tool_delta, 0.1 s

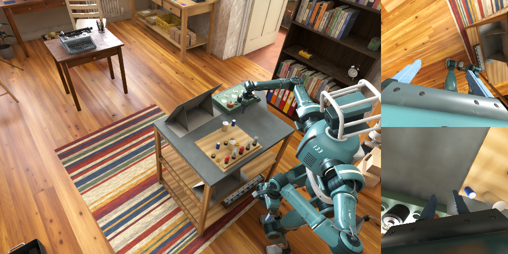R 447 1171 1377, 0 100 0, -36 0 -93, 40. L 411 1074 571, 0 100 -1, 1 1 100, 110. Base. Camera 1282, 4 70 71, 100 -5 0

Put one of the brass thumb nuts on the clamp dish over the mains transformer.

R499553508499500494500 L500500500500500500500 B500500500
